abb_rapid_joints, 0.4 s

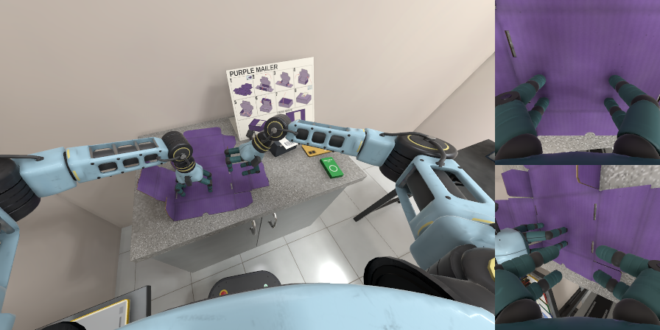R joints 73 41 -86 97 -79 54 -44, 478 -25 84, 1 61 -79, 2 -79 -61, 41, tips 19 -29 113, 19 29 113, -19 29 113, -19 -28 113. L joints 87 35 -107 96 -95 71 -26, 467 125 16, 0 0 -100, 2 -100 0, 84, tips 19 50 131, 19 -50 131, -19 -51 131, -19 48 131. Torso joints 739. Base. Camera 123 -13 563, 60 -10 -79, -16 -99 0
T_ROB_R: MoveAbsJ [72.9,41.0,-85.8,97.0,-79.4,54.3,-43.8], vmax, fine, tool0;
T_ROB_R: g_MoveTo 41.2;
T_ROB_R: Set_thumb [18.6,-28.6,113.1];
T_ROB_R: Set_index [18.6,28.8,113.0];
T_ROB_R: Set_middle [-18.6,28.5,112.7];
T_ROB_R: Set_ring [-18.6,-28.3,112.8];
T_ROB_L: MoveAbsJ [86.7,34.5,-107.2,96.2,-95.0,71.0,-26.1], vmax, fine, tool0;
T_ROB_L: g_MoveTo 83.7;
T_ROB_L: Set_thumb [18.5,49.6,131.3];
T_ROB_L: Set_index [18.6,-50.3,130.8];
T_ROB_L: Set_middle [-18.6,-50.8,130.7];
T_ROB_L: Set_ring [-18.6,48.4,131.0];
Set_torso [739.4];
Set_base [0.0,0.0,0.0];

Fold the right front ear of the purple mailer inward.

T_ROB_R: MoveAbsJ [66.4,54.3,-89.7,114.3,-86.5,47.2,-40.6], vmax, fine, tool0;
T_ROB_R: g_MoveTo 41.6;
T_ROB_R: Set_thumb [18.7,-28.5,112.8];
T_ROB_R: Set_index [18.6,28.9,112.9];
T_ROB_R: Set_middle [-18.6,29.2,113.2];
T_ROB_R: Set_ring [-18.6,-28.5,112.8];
T_ROB_L: MoveAbsJ [85.6,33.9,-107.8,94.9,-95.4,70.2,-26.7], vmax, fine, tool0;
T_ROB_L: g_MoveTo 88.1;
T_ROB_L: Set_thumb [18.5,51.7,131.3];
T_ROB_L: Set_index [18.6,-52.0,131.0];
T_ROB_L: Set_middle [-18.6,-51.5,131.0];
T_ROB_L: Set_ring [-18.6,51.6,131.0];
Set_torso [738.3];
